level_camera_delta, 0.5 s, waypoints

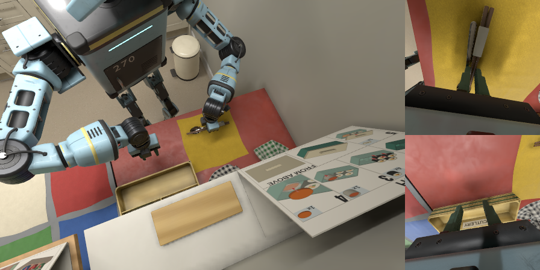R -188 829 195, 6 99 -16, 93 0 36, 46. L 68 933 366, -2 100 -1, 29 -1 -96, 12. Base. Camera 964, 4 94 33, 100 -4 0

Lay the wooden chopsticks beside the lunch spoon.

R500500501 L502505501499500503496 B500500500
